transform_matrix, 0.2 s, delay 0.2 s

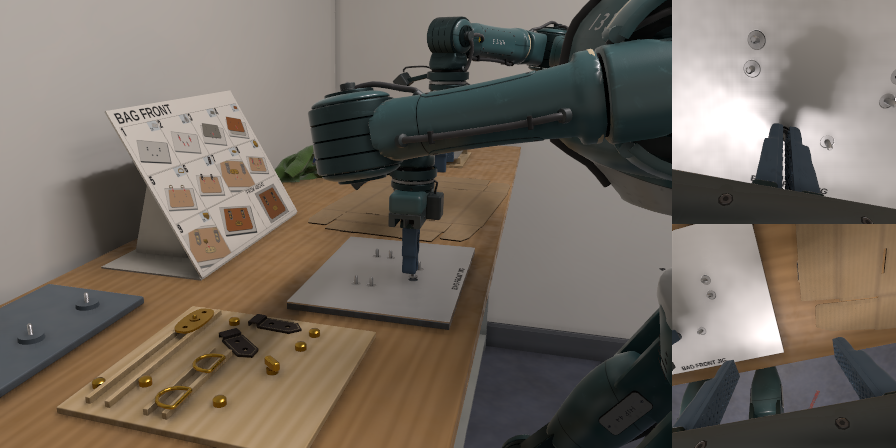R 331 -270 166, 0 0 -100, 0 -100 0, 92. L 350 -72 39, 0 0 -100, -1 -100 0, 5. Base. Camera 186 831 371, 29 -92 -28, -95 -30 -1
right matrix: 1.000 0.000 0.003 0.331 0.000 -1.000 0.004 -0.270 0.003 -0.004 -1.000 0.166; gripper: 0.092
left matrix: 1.000 -0.007 0.001 0.350 -0.007 -1.000 0.005 -0.072 0.001 -0.005 -1.000 0.039; gripper: 0.005
base: 0.000 0.000 0.000

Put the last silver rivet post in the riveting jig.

left matrix: 1.000 -0.007 0.001 0.350 -0.007 -1.000 0.004 -0.072 0.001 -0.004 -1.000 0.032; gripper: 0.000
